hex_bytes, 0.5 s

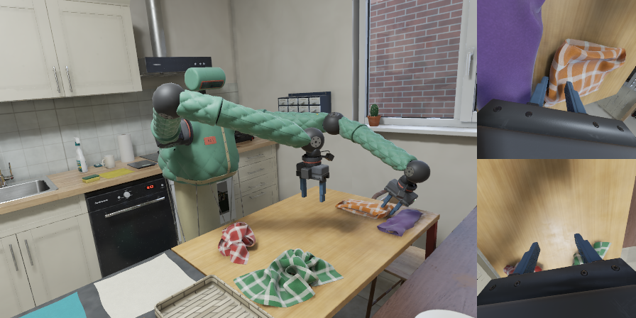R 240 406 1044, 0 100 0, 66 0 -75, 68. L 593 548 1200, -31 87 39, -54 -50 67, 34. Base. Camera 707, -2 23 97, 100 8 0

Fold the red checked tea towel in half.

8048007FF80080080060A80485F6DC8E57FB800A89800800800
